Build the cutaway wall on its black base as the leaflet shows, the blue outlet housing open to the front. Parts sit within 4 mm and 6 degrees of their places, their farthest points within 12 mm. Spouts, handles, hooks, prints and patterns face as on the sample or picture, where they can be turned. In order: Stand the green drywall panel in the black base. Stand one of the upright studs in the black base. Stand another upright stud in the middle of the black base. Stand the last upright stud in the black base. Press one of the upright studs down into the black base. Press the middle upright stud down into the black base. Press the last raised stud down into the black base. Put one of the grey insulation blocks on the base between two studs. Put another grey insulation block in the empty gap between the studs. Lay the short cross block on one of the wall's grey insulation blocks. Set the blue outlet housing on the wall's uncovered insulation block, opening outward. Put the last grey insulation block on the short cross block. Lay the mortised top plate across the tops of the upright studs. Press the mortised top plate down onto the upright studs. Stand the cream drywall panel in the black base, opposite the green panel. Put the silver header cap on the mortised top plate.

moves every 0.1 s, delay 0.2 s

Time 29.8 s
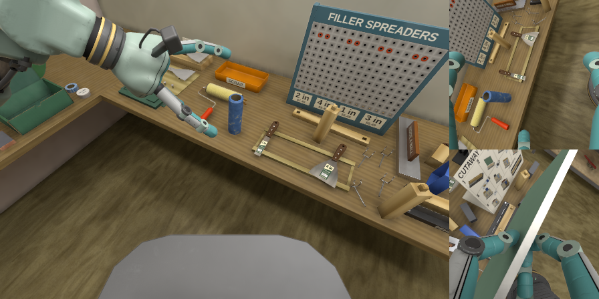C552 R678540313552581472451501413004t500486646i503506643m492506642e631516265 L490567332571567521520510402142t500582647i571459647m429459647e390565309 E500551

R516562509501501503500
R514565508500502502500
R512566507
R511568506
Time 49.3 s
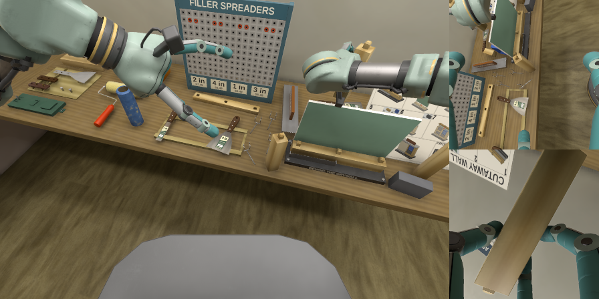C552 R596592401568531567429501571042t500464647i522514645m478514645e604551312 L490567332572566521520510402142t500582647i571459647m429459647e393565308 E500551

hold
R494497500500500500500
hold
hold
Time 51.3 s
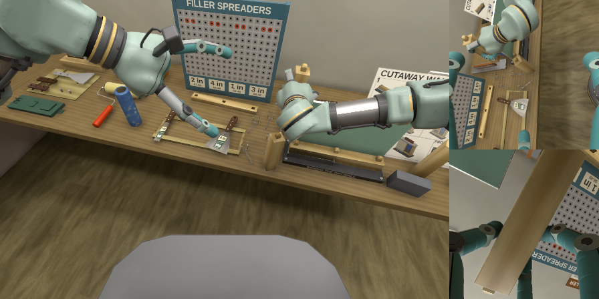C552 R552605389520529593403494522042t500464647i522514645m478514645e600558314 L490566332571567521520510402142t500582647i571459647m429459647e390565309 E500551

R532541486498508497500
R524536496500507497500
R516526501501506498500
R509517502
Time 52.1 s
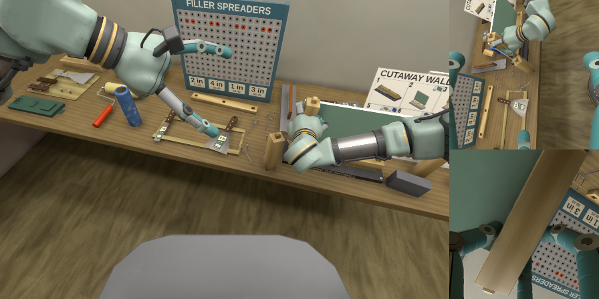C552 R564625381530531590405500531042t500464647i522514645m478514645e605571310 L490567332571567521520510402142t500582647i571459647m429459647e390565309 E500551

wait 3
R500498499
R499498500
hold
hold
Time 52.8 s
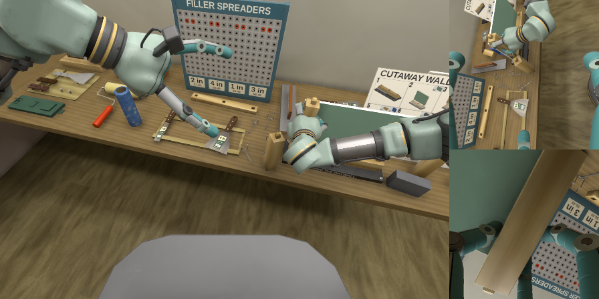C552 R564626381530531590405500531042t500464647i522514645m478514645e604571310 L490566332571567521520510402142t500582647i571459647m429459647e390565309 E500552

hold
hold
R499501498499499500500
R499504497499498500500
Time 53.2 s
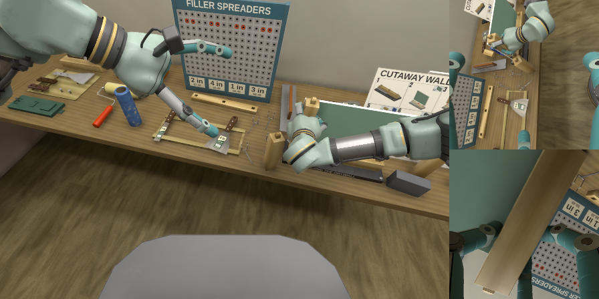C552 R564626382530531590405500531042t500464647i522514645m478514645e604571310 L490567332571567521520510402142t500582647i571459647m429459647e390565309 E500552

R499507497
R499508498
R500508498e495501503
R499507499e495501503
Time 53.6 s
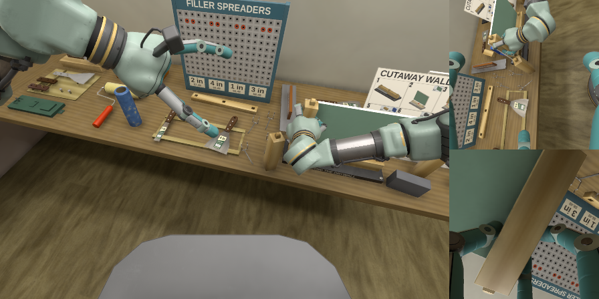C552 R564628381528532590405500530042t500464647i522514645m478514645e604572310 L490566332571567521520510402142t500582647i571459647m429459647e390565309 E500552

R500507498
R500506499
hold
R500503498
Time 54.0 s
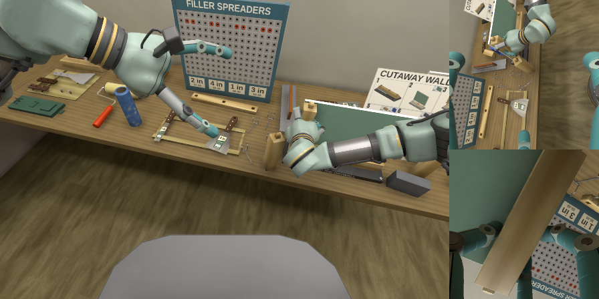C552 R563631381528532591404500530042t500464647i522514645m478514645e603573311 L490567332571567521520510402142t500582647i571459647m429459647e390565309 E500551

hold
R500503498499500501500
hold
hold
hold
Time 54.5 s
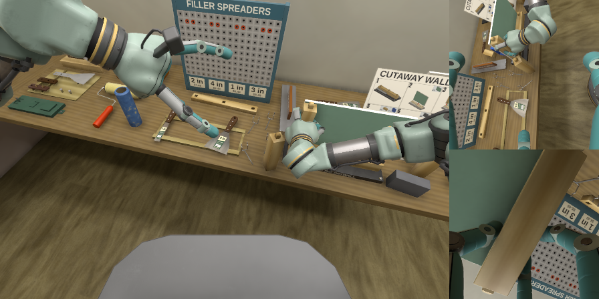C552 R564631382528531591404500530042t500463647i521513645m478514645e603573311 L490567332571567521520510402142t500582647i571459647m429459647e390565309 E500552

hold
hold
R500499499500500500500
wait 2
R500499499
R500498499500500500500
hold
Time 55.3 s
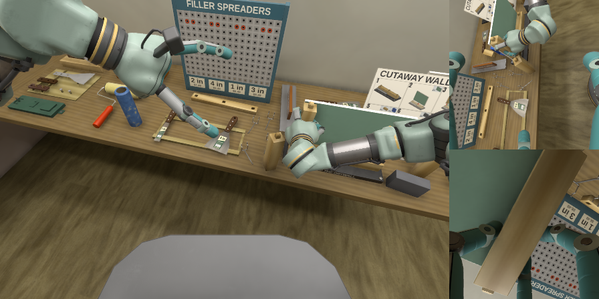C552 R563631382528532591404501530042t500463647i521513645m478514645e603573311 L490567332571567521520510402142t500582647i571459647m429459647e390565309 E500552

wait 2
Rt500515496i499495499m502495499
Rt500506499i500497500m500497500
R500499499t500499500i501500500m499500500
Rt500498500i502500500m498500500
Rt500497500i503501500m496501500
Rt500496500i504502500m495501500
Rt500491500i514507501m486506501
Rt500494499m488506501
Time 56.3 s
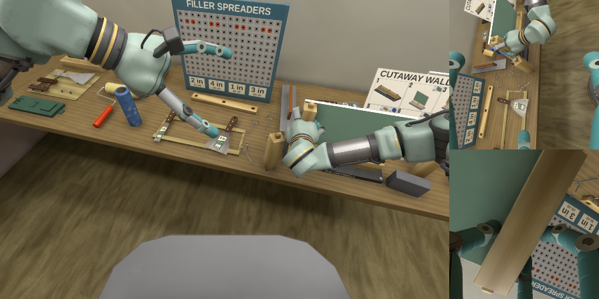C552 R563631382528532591404501530047t500461647i523515645m477515645e603573311 L490567332571567521520510402142t500582647i571459647m429459647e390565309 E500552

Rt500499499
hold
Rt500503500
hold
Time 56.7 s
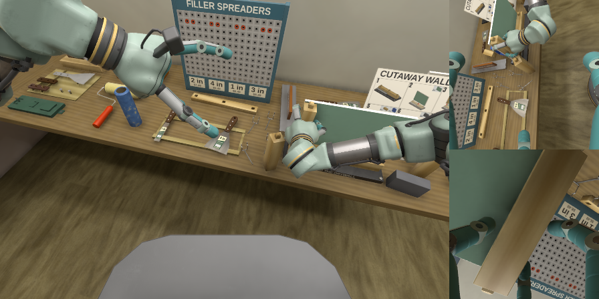C552 R563631382528532591404501530069t500454646i535521646m464521646e603573311 L490567332571567521520510402142t500582647i571459647m429459647e390565309 E500552

Ri501500500
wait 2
R497496488499500501500
R493494476
R490490464
R489488459499500500500t500496500i504502500m496502500e505509494
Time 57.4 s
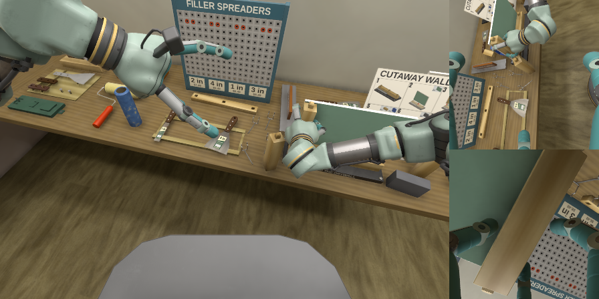C552 R563631381528532591404501530069t500457646i537522646m463521646e603573310 L490567332571567521520510402142t500582647i571459647m429459647e390565309 E500552

R492491461494499502500t500493500i507503500m493504500
R497497466487499504500
R500502471482497507500
R500506473480496510500
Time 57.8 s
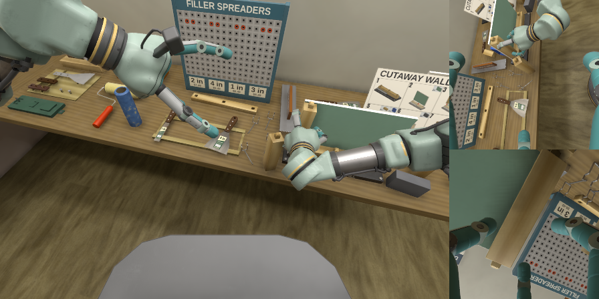C552 R560628370528534590404500529076t500454646i540523646m460523646e606576308 L490567332571567521520510402142t500582647i571459647m429459647e390565309 E500552

R498508472481494514500
R494510471483492517500
R491510468487488517500e528487477
R488510466491484516500e528491474
